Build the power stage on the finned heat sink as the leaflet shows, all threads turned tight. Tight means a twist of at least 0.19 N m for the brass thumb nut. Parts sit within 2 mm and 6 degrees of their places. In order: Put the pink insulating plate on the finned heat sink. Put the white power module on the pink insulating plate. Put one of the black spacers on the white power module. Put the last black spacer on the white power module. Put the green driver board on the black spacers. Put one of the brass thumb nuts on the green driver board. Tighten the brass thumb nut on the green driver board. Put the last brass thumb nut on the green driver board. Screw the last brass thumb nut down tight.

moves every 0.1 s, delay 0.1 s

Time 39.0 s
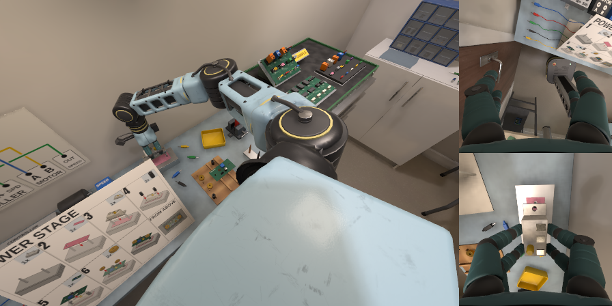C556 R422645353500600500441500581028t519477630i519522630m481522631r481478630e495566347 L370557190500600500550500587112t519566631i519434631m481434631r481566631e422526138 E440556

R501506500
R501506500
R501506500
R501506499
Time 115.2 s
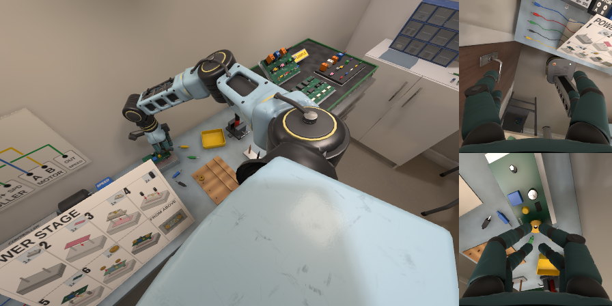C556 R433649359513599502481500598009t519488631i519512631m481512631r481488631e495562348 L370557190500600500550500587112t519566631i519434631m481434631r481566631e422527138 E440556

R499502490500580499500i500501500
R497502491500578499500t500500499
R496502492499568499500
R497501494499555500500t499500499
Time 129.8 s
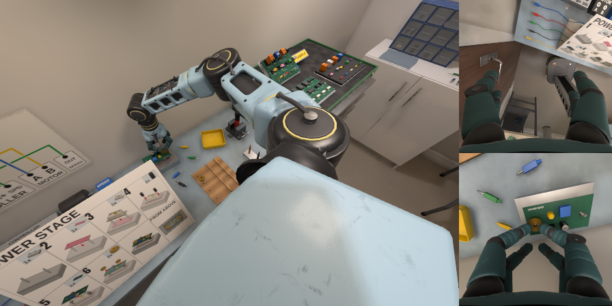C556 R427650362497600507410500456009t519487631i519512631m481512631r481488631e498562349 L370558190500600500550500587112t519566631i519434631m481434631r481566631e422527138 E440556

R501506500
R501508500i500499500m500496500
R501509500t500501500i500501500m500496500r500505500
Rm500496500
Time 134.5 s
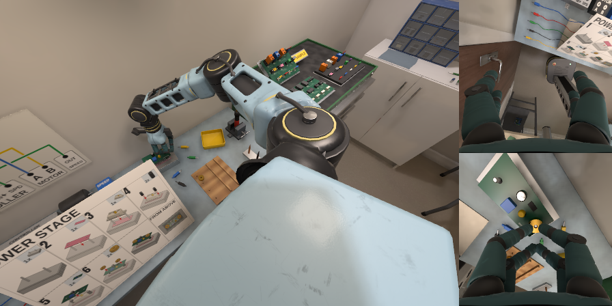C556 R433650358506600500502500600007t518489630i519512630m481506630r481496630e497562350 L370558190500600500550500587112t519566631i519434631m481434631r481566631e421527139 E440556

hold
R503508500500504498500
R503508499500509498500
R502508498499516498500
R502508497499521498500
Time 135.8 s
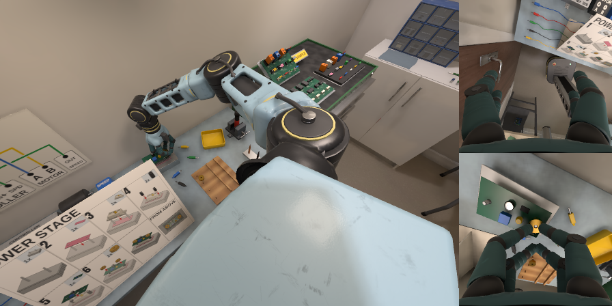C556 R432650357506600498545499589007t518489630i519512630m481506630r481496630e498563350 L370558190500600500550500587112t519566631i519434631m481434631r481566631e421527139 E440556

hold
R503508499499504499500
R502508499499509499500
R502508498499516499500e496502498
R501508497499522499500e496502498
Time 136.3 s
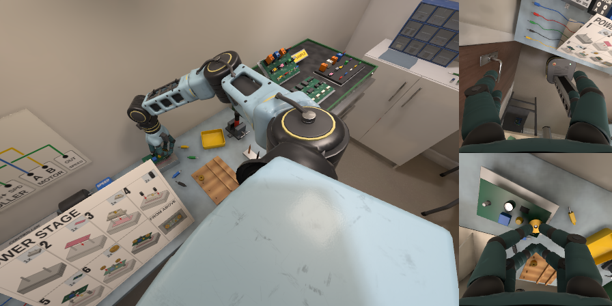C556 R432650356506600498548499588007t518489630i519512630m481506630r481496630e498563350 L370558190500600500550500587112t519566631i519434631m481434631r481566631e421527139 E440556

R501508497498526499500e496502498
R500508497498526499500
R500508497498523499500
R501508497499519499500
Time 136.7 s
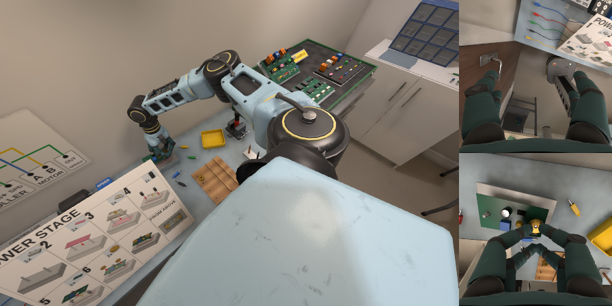C556 R432651356505600496568500573007t517489630i519512630m481506630r481496630e498563350 L370558190500600500550500587112t519566631i519434631m481434631r481566631e421527139 E440556

R502508498499513499500
hold
hold
R503508499
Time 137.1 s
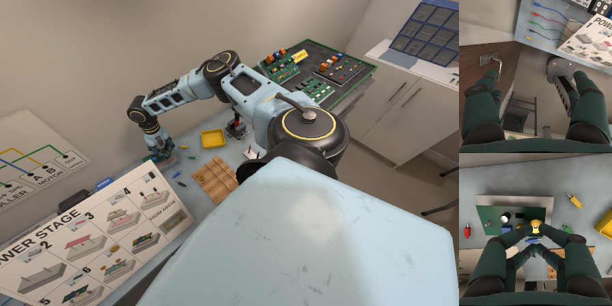C556 R431651355504600496579500561007t517489630i519512630m481506630r481496630e498563350 L370558190500600500550500587112t519566631i519434631m481434631r481566631e421527139 E440556

hold
hold
R502508499498506499500
R501508498498512499500
R500508498498521499500
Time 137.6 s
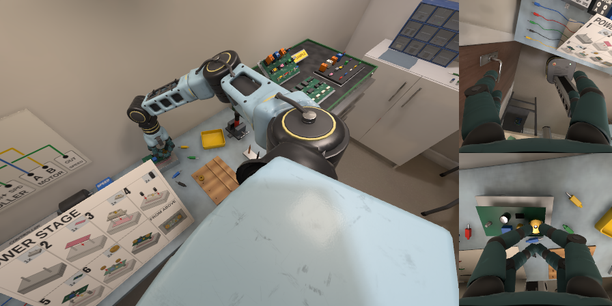C556 R431651355504600495580500560007t517489630i519512630m481506630r481496630e497563350 L370558190500600500550500587112t519566631i519434631m481434631r481566631e421527139 E440556

R499508497498527499500
R499508497498527499500
R500508498498523500500
R501508498498515500500
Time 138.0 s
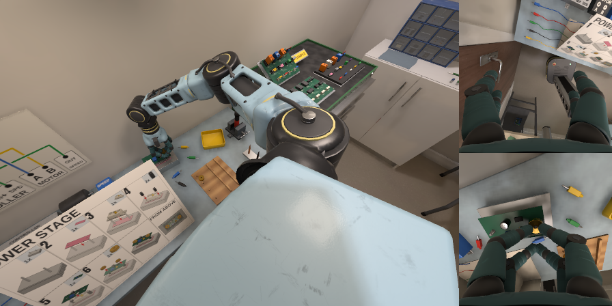C556 R430651355503600494592500539007t517489630i519512630m481506630r481496630e497563350 L370558190500600500550500587112t519566631i519434631m481434631r481566631e421527139 E440556

hold
hold
hold
R502508498498502499500
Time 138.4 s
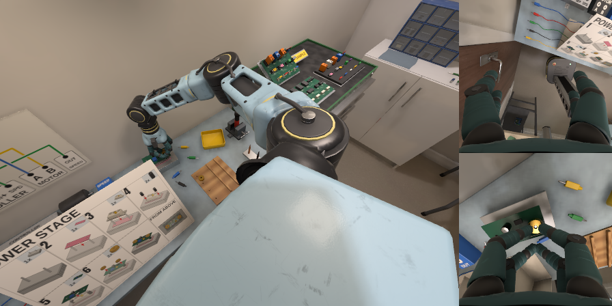C556 R430651354502600494596500528007t516489630i519512630m481506630r481496630e497564350 L370558190500600500550500587112t519566631i519434631m481434631r481566631e421527139 E440556

hold
hold
R502505499498499500500t502528483i500460471m500464471r500536470
R502501500498496500500t502522489i500468481m500473481r500527480
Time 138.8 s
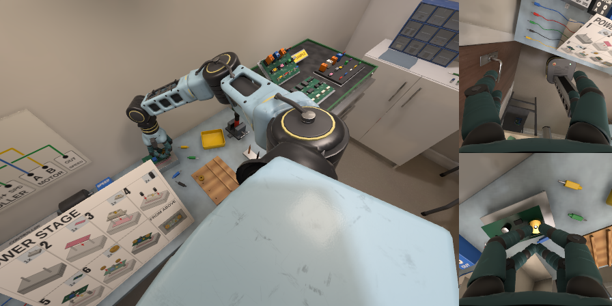C556 R429651354502600494596499527007t516489630i519512630m481506630r481496630e497564349 L370558190500600500550500587112t519566631i519434631m481434631r481566631e421527139 E440556

R502498500t502507497i500487494m500493495r500506495
R501494499t501495500i500503500m500509501r500489501
R502487499499498500500t501485500i500514500m500519501r500479501
R503481499500495501500t501483501i500516501e504488504
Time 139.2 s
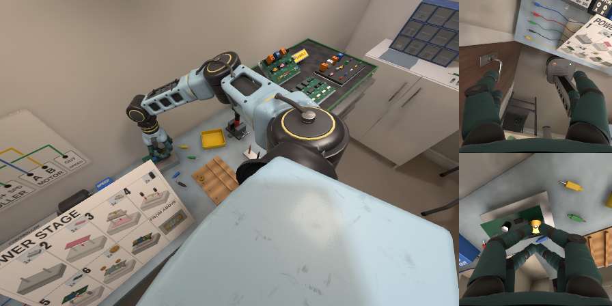C556 R430650354503600493595499531008t517488630i519512630m481507629r481494630e498563349 L370558190500600500550500587112t519566631i519434631m481434631r481566631e422527138 E440556

R507483497500486501500t501489501i500513501
R511490495500477502500t501497500i500505500
R514496494500467502500
R517499494500461503500t500501500i500499500
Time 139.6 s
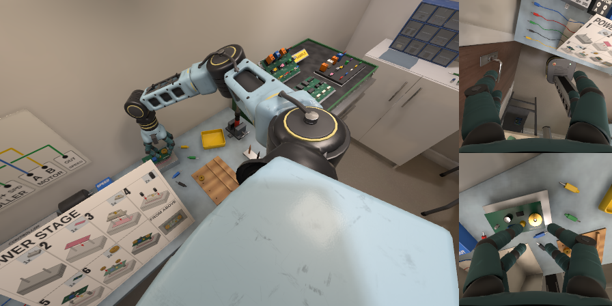C556 R431645353502600493590501543036t518474631i519526631m481524631r481476631e501560351 L370557190500600500550500587112t519566631i519434631m481434631r481566631e422527138 E440556

R518500493499457503500
R519500492499455503500
R519500492500455503500e516495505
R519500492500454503500
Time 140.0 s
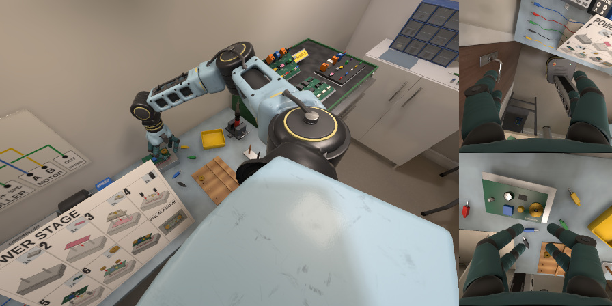C556 R437645351502600494562503578035t518475631i519525631m481525631r481475631e506560352 L370558190500600500550500587112t519566631i519434631m481434631r481566631e422527138 E440556

R519499492500454503500
R519500492500454502500
R519500492500454502500
R519500492500454502500
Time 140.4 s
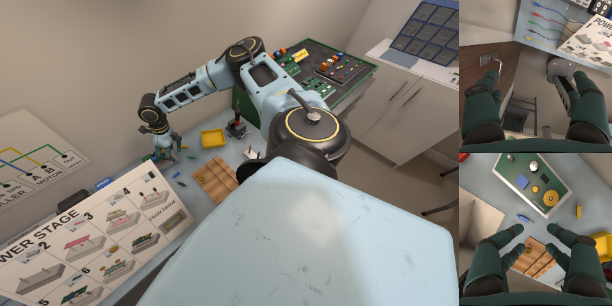C556 R442644349501600495516504599035t518475631i519525631m481525631r481475631e512558354 L370557190500600500550500587112t519566631i519434631m481434631r481566631e422526138 E440556

R519500492500455502500e513497502
R519499492500455502500e513495502
R519499492500454502500
R519500493500454502500
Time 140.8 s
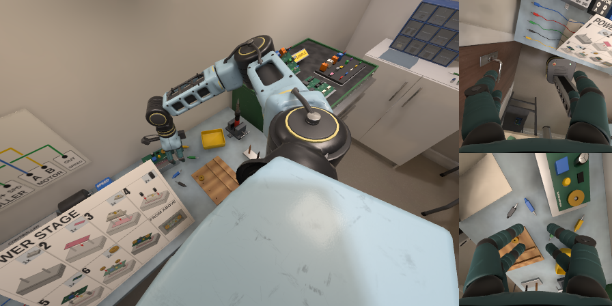C556 R448645346501600496466504594035t518475631i519525631m481525631r481475631e517557355 L370557190500600500550500587112t519566631i519434631m481434631r481566631e421527138 E440556

R519500492500454502500
R519500492501454501500
R520500492501454501500
R519501492501454501500
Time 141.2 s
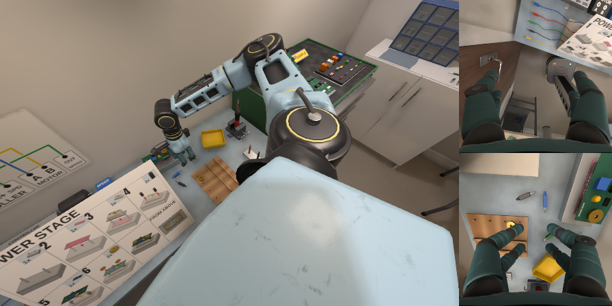C556 R454645344500600497424502565035t518475631i519525631m481525631r481475631e522556355 L370557190500600500550500587112t519566631i519434631m481434631r481566631e421527138 E440556

R519505492500454501500e511499500
R519510492500454501500e508498500
R519517492501454501500
R518522492501455501500
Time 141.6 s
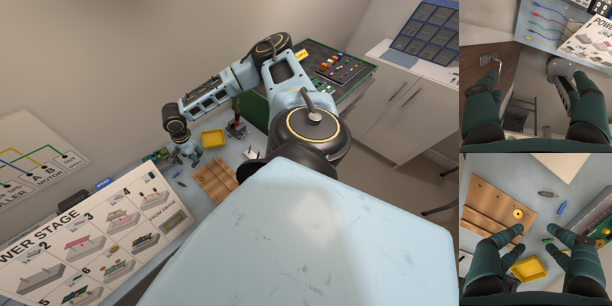C556 R460646342500600498402500519035t518475631i519525631m481525631r481475631e527556356 L370557190500600500550500587112t519566631i519434631m481434631r481566631e421527138 E440556

R517525493501459500500
R515526494501464500500
R512526495501474500500
R508524497500483500500
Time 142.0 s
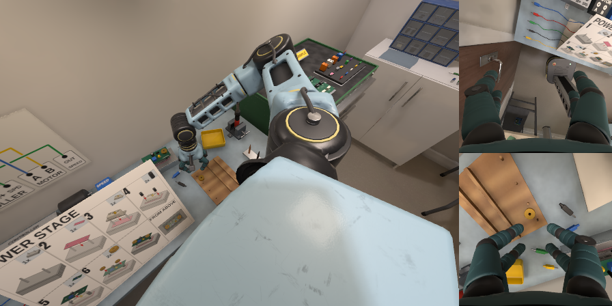C556 R465654339500600500404500473035t518475631i519525631m481525631r481475631e528557355 L370557190500600500550500587112t519566631i519434631m481434631r481566631e421526138 E440556

R504519498
R502512499500496500500
R502507499
hold
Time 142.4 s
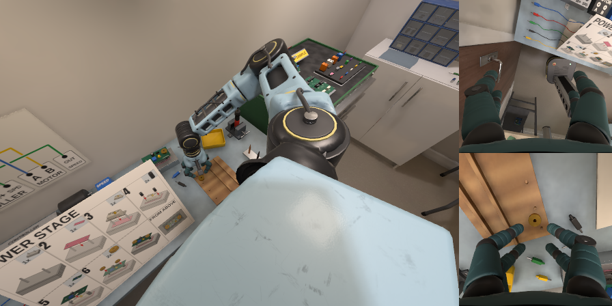C556 R467660339500600500409500459035t518475631i519525631m481525631r481475631e526560355 L370557190500600500550500587112t519566631i519434631m481434631r481566631e421526138 E440556

hold
hold
hold
R500499500500497500500
R500499500500494500500
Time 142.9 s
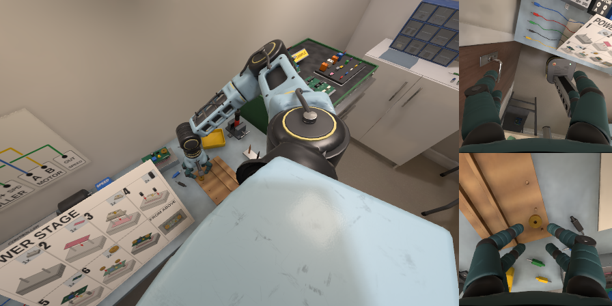C556 R467661339500600500409500458035t518475631i519525631m481525631r481475631e526560355 L370557190500600500550500587112t519566631i519434631m481434631r481566631e421527138 E440556

R499499499500487500500
R499500498500482501500
R498500497500477501500
R498500497500476500500
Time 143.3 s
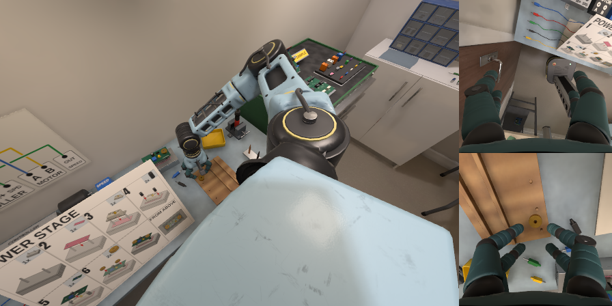C556 R466661338500600500414500448035t518475631i519525631m481525631r481475631e525560355 L370557190500600500550500587112t519566631i519434631m481434631r481566631e421527138 E440556

R498500497500475500500e491498500
R498502497500476500500
R499509498500480500500
R500516498500485500500
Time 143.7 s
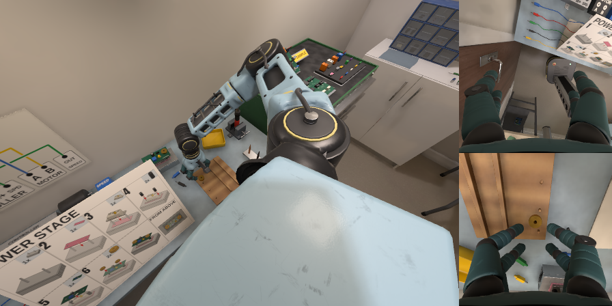C556 R465661337500600500432500427035t518475631i519525631m481525631r481475631e524560355 L370557190500600500550500587112t519566631i519434631m481434631r481566631e421527138 E440556

R500519499
R501518499
R501514500
R501509500
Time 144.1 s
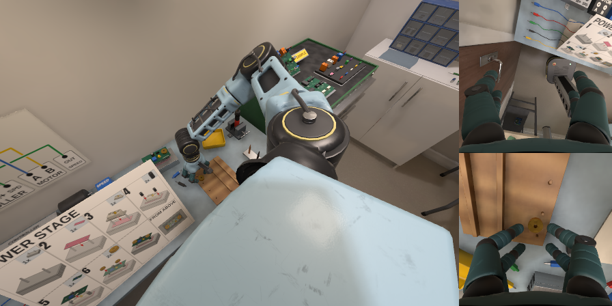C556 R465667337500600500442500419035t518475631i519525631m481525631r481475631e520562355 L370557190500600500550500587112t519566631i519434631m481434631r481566631e421527138 E440556

R501505500
hold
hold
Rt500506500i500494500m500495500r500506500
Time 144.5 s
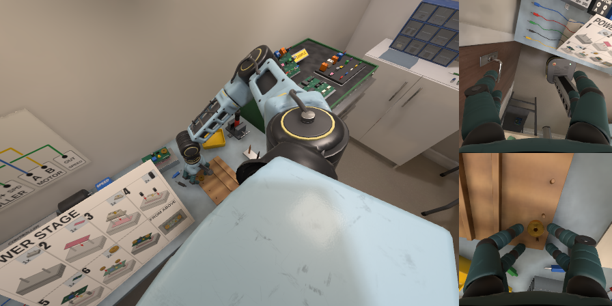C556 R465669337500600500442500419035t518475631i519525631m481525631r481475631e519563355 L370557190500600500550500587112t519566631i519434631m481434631r481566631e421527138 E440556

Rt500502500i500497500m500498500r500502500
Rt500506499i500491498m500491498r500509498
Rt500510497i500485495m500485495r500515495
Rt500511496i500483494m500483494r500517494
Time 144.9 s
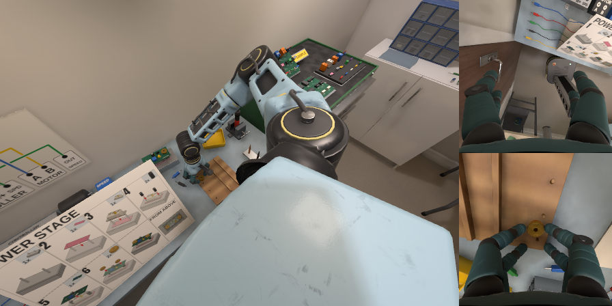C556 R465669337500600500442500419025t518479631i519520630m481520630r481480630e519563355 L370557190500600500550500587112t519566631i519434631m481434631r481566631e421527138 E440556

Rt500510497m500487496r500514496
Ri500486496
hold
Ri500486495m500497499
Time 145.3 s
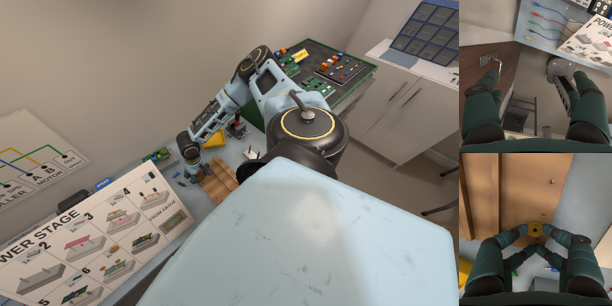C556 R465669337500600500442500419018t518482630i519517630m481507626r481494627e519563354 L370557190500600500550500587112t519566631i519434631m481434631r481566631e421527138 E440556

Rt500509497
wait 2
R501497499
R501492500
R500483500500499500500
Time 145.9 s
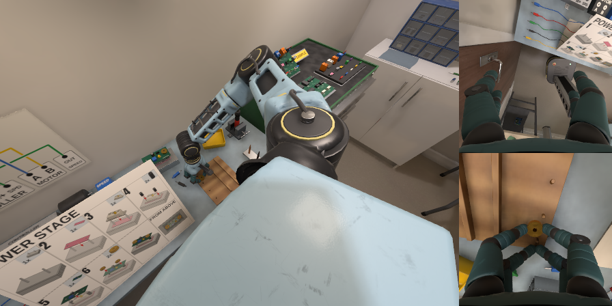C556 R465669337500600500442500419018t518482630i519517630m481507626r481494627e519563354 L370557190500600500550500587112t519566631i519434631m481434631r481566631e421527138 E440556

R497474502500496500500
R490468507500490500500
R483465513500482500500
R473463521500473500500e490485501
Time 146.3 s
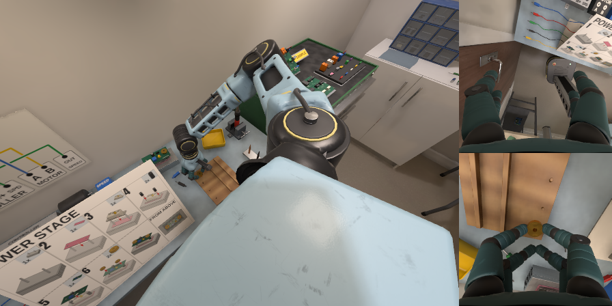C556 R463661338500600500447500415018t518482630i519517630m481507626r481494627e522560355 L370557190500600500550500587112t519566631i519434631m481434631r481566631e421527138 E440556

R465463526500466500500e482485500
R460466526500461500500e476487499
R458471523500458500500e471490497
R458479517500457500500
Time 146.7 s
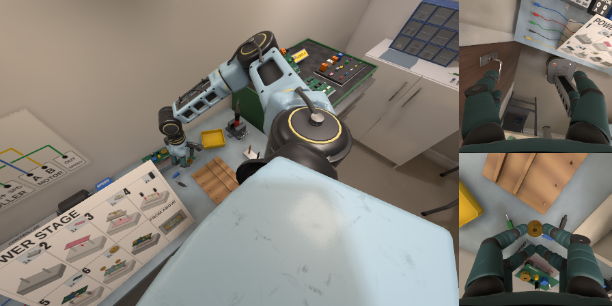C556 R452650346500600500481500402018t518482630i519517630m481507626r481494627e518556355 L370558190500600500550500587112t519566631i519434631m481434631r481566631e421527138 E440556

R457487511500456501500
R457494505500457501500
R456498500500457501500
R456499493501457501500
